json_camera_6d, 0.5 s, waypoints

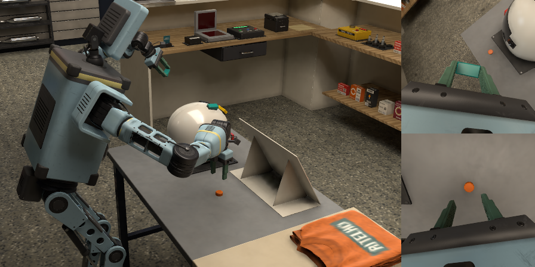R 77 169 2099, -1 90 43, 69 32 -65, 56. L -176 -317 2517, 56 62 54, -25 76 -60, 47. Base. Camera 1139, 0 -91 -42
{"right": {"position": [0.077, 0.169, 2.099], "rotation": [0.727, -0.289, 0.623, 0.687, 0.324, -0.651], "gripper": 0.056}, "left": {"position": [-0.176, -0.317, 2.517], "rotation": [0.786, -0.203, -0.584, -0.252, 0.757, -0.603], "gripper": 0.047}, "base": [0.000, 0.000, 0.000]}

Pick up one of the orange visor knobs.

{"right": {"position": [0.080, 0.249, 2.137], "rotation": [0.714, -0.285, 0.640, 0.700, 0.304, -0.646], "gripper": 0.056}, "left": {"position": [-0.176, -0.317, 2.517], "rotation": [0.786, -0.204, -0.584, -0.252, 0.757, -0.602], "gripper": 0.033}, "base": [0.000, 0.000, 0.000]}
